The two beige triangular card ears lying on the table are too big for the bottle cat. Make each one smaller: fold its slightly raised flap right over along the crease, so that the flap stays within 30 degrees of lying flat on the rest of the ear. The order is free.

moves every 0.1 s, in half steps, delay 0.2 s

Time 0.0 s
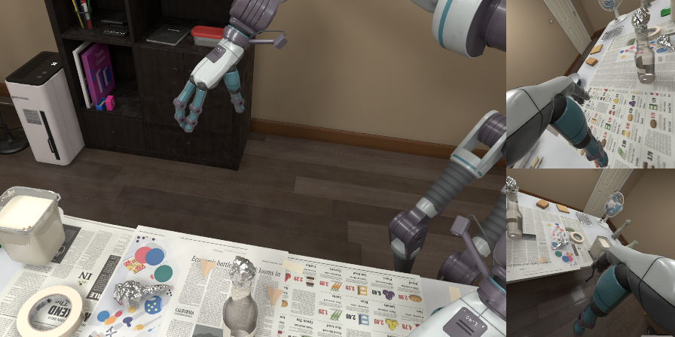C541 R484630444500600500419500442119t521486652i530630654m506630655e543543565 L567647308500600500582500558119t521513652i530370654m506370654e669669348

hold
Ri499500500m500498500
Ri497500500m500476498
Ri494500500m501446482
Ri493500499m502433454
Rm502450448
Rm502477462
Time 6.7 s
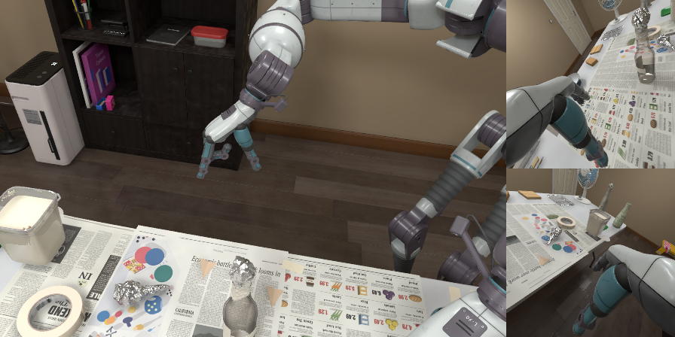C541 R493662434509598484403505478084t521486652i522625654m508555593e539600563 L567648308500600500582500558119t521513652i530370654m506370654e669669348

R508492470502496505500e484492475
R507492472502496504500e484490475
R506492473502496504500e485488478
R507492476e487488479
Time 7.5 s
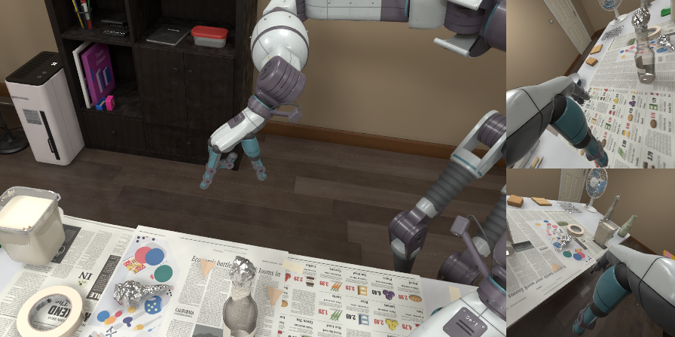C541 R496659421504599487404500473084t521486652i522625654m508555593e532596551 L568648308500600500582500558119t521513652i530370654m506370654e669669348

R501496489501498503500e494494490
R502496492e495494493
R501496494e497496494
R500498496e498496496
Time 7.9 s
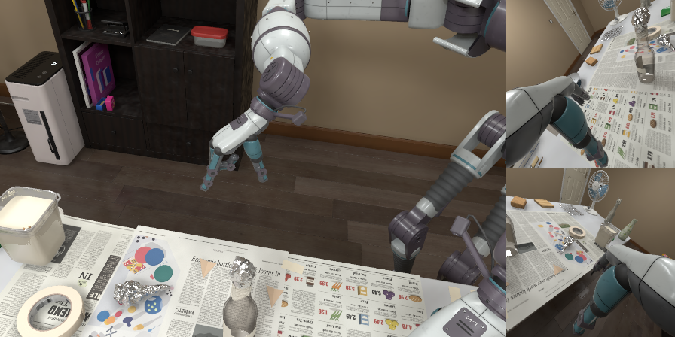C541 R497657419502599488404498472084t521486652i522625654m508555593e531594548 L567648308500600500582500558119t521513652i530370654m506370654e669669348

hold
hold
hold
R494506483503508502500t500502501i499497501
R484514463505516503500t500506501i499493500
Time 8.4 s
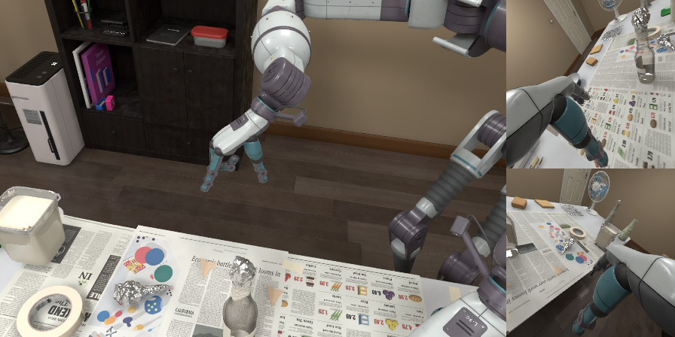C541 R497657418502599488404498472084t521486652i522625654m508555593e530594548 L567648308500600500582500558119t521513652i530370654m506370654e669669348

R477522443508524502500t500509501i500491500
R473524434509530500500t500511501i500490500 L499502497
R473526430509532500500t500511501i500491500e476522381
R473530430510532503500i500490500e481520379
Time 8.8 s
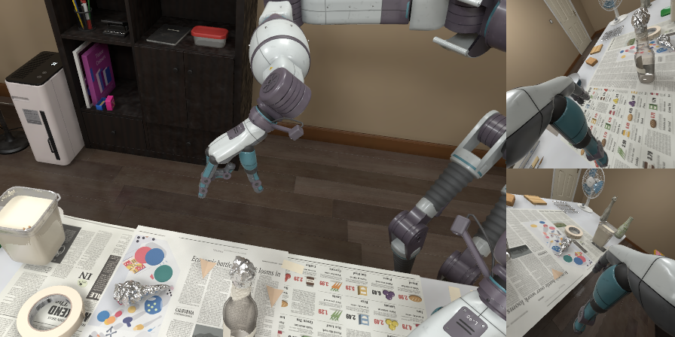C541 R493660410500600492401498486073t521492653i522616655m508555593e525599530 L567647308500600500582500558119t521513652i530370654m506370654e669669348

R474538428509530505500t500504499i500490500e488524378
R477546432507526504500t500506499i500490500e497528388
R482542446505520503500t500509500i500489500
R488534464503514502500t500510500i500489500 L499500502
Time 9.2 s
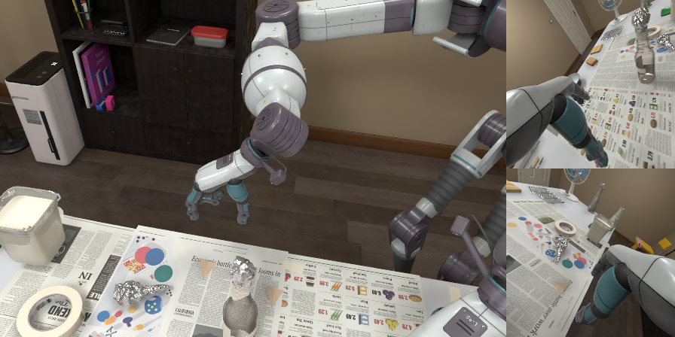C541 R487668395498600498400498509057t522502654i522604655m508555593e523604506 L568648308500600500582500558119t521513652i530370654m506370654e669669348

R493524484t500510500i501489500
R494516499t500510500i501489500
R495508504t500510500i501489500
Rt500510500i501494500
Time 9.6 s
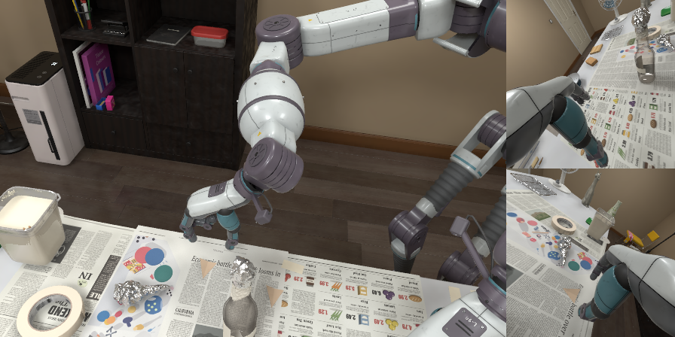C541 R485675389497600501402497517039t522514654i522591655m508555593e524607498 L567648308500600500582500558119t521513652i530370654m506370654e669669348

Rt500510500i501494500 L500500500
Rt500511500
Rt500511500i500497500
Rt500507498i501491498m500500499
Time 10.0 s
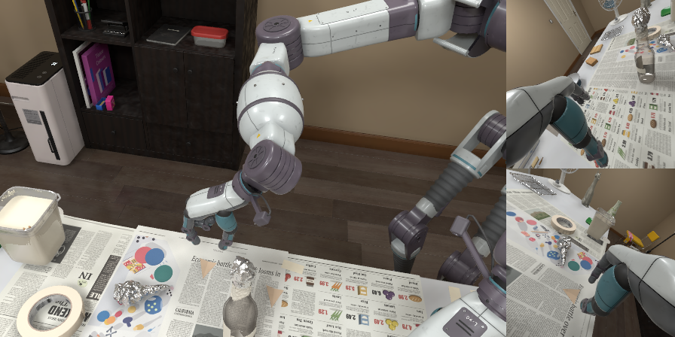C541 R484675389497600501402497517022t522526654i523582655m508555593e524607498 L567648308500600500582500558119t521513652i530370654m506370654e669669348

Rt500501500i499500500m500500499
R501506498t500502500m500499500
R501516494t500507499i500496499m500500499
R500528491500502500500t501517495i502485495m500499496
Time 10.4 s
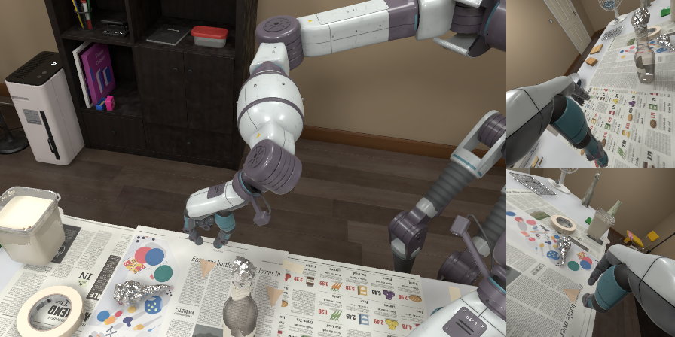C541 R484675389497600501402497517012t522534653i524577654m508555592e524607498 L567648308500600500582500558119t521513652i530370654m506370654e669669348

R497538489t500501500i500502500m500501500e504512481
R496536491500502500500m500500502
R497524498t499491503i498511503
R496512502m500500501
